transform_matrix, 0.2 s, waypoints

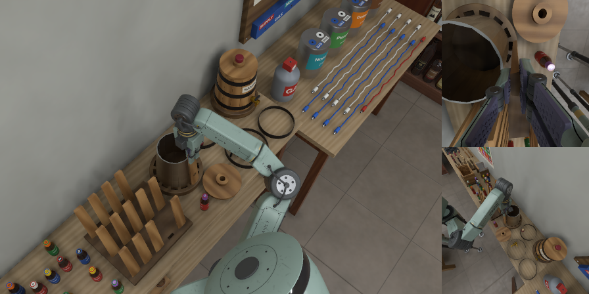R 659 -16 208, -7 -5 -100, -86 -51 9, 10. Base. Camera -23 193 1496, 46 -21 -86, -33 -94 6
matrix: 0.509 -0.857 -0.074 0.659 -0.861 -0.507 -0.045 -0.016 0.001 0.086 -0.996 0.208; gripper: 0.010
base: 0.000 0.000 0.000

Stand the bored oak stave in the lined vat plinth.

matrix: 0.513 -0.855 -0.070 0.667 -0.858 -0.512 -0.043 -0.010 0.002 0.082 -0.997 0.205; gripper: 0.000
